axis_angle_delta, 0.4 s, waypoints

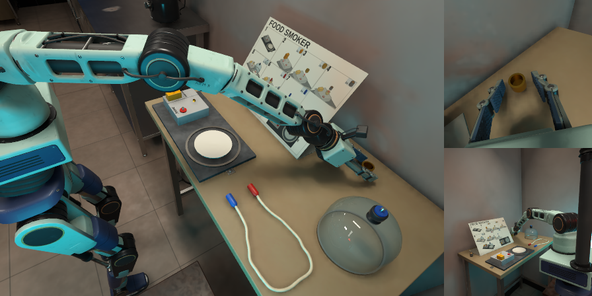R 817 -448 32, 71 -42 -57, -51 -86 0, 62. Base. Camera 204 -604 586, 37 56 -74, 86 -51 4

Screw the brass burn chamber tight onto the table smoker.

position: 0.0 0.0 0.0; gripper: 2.4
base: 0.0 0.0 0.0
